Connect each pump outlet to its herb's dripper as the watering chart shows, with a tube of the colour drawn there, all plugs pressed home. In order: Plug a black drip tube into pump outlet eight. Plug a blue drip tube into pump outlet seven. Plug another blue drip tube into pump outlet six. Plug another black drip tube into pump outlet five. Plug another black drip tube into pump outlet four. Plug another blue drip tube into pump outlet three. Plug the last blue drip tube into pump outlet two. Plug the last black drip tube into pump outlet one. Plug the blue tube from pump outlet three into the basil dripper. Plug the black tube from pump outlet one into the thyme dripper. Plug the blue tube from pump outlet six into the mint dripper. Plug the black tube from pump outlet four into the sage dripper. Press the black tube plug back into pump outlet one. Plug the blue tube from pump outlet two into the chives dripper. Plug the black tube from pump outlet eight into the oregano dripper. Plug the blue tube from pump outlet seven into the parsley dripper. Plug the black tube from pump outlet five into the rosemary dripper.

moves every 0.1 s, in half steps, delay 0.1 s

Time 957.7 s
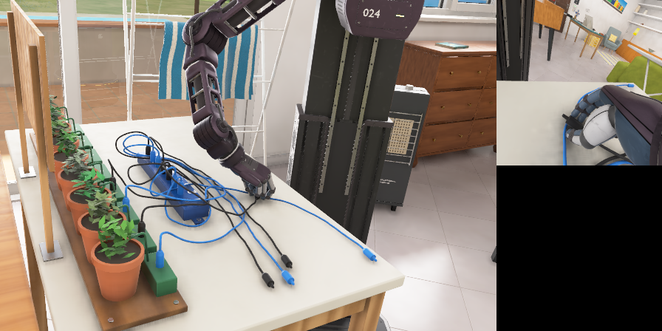C524 R518632508514595528596494473018t513524604i520554605m505555605r492534555l482532550e478548547

Rt502516494i499492498m500492497r500500498l500500499
Rt504529485i497484494m499485493r500500497l500500498
Rt505536477i497480491m499482490l501500498
Rt505535478r500500498l501501498
Ri499478490m500482490r500500498l501501498
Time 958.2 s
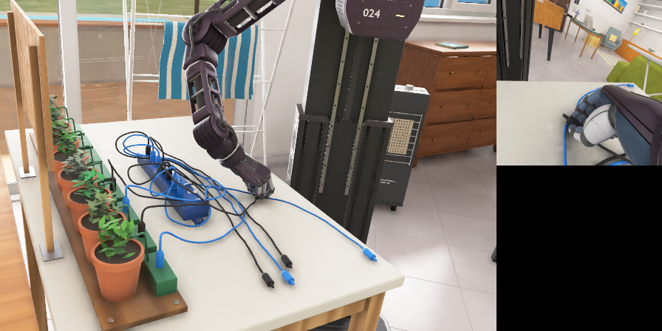C524 R518632508514595528596494473008t513531603i517552604m504551604r492534553l482533548e478548547

Ri502477489m502484491r500500498
Rt501533479i501476489m502485493r500500498l500500498
R502496498t500532480i498478490m501486493r500500498l500500498
R502490498t499529484i496483493m502488494r500500498
R502482498t498525487i497486494m501489494r500501498l500501498
